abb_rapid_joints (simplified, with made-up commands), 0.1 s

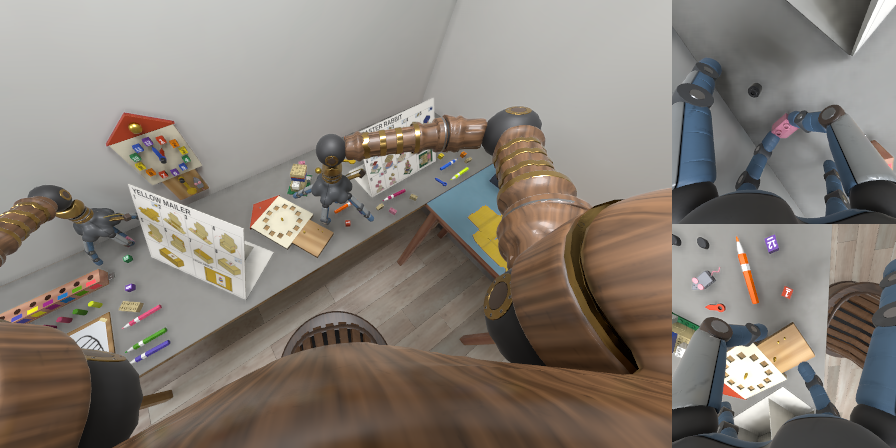R joints 38 79 -105 117 73 -81 -68, 555 -78 157, 0 0 -100, -87 50 0, 71, tips 0 -45 179, 146 0 158, 0 45 179, -146 0 157. L joints 68 75 -108 52 88 -66 32, 639 756 29, 0 1 -100, -70 -71 0, 25, tips 0 21 177, 116 0 177, 0 -23 177, -116 0 177. Torso joints 391. Base. Camera 103 -8 858, 48 -9 -87, -18 -98 0
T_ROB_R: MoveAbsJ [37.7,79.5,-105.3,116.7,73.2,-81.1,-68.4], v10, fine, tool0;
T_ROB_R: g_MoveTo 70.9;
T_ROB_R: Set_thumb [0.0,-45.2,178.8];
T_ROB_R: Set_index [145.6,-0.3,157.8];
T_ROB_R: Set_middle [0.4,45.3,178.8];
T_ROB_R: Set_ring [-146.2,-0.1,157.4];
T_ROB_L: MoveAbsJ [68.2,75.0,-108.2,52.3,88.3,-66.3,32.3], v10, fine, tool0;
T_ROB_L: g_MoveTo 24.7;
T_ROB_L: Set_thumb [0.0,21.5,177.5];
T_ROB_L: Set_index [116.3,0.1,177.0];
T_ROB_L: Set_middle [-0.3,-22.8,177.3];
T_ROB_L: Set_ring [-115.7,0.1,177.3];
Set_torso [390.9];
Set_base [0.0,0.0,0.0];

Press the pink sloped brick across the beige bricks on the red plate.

T_ROB_R: Set_thumb [0.0,-45.1,178.8];
T_ROB_R: Set_index [145.2,-0.3,158.7];
T_ROB_R: Set_middle [0.4,44.7,179.0];
T_ROB_R: Set_ring [-145.9,-0.1,157.6];
T_ROB_L: MoveAbsJ [69.5,76.8,-107.3,55.1,88.2,-68.0,33.5], v150, fine, tool0;
T_ROB_L: g_MoveTo 10.2;
T_ROB_L: Set_thumb [0.0,-4.1,161.1];
T_ROB_L: Set_index [116.1,0.1,177.1];
T_ROB_L: Set_middle [-0.2,13.4,152.9];
T_ROB_L: Set_ring [-116.3,0.1,176.8];
Set_base [0.0,-0.1,0.0];
